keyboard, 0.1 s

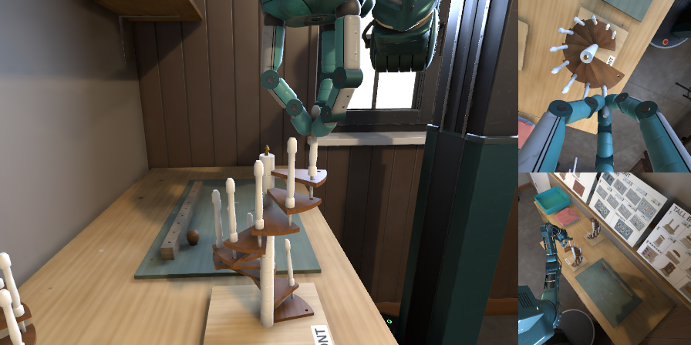R 56 36 306, 2 100 2, 100 -2 -5, 1, tips 0 -8 152, 7 4 152, -9 5 152. Base. Camera 337, 0 28 96, 100 1 0

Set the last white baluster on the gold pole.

> f2 x1
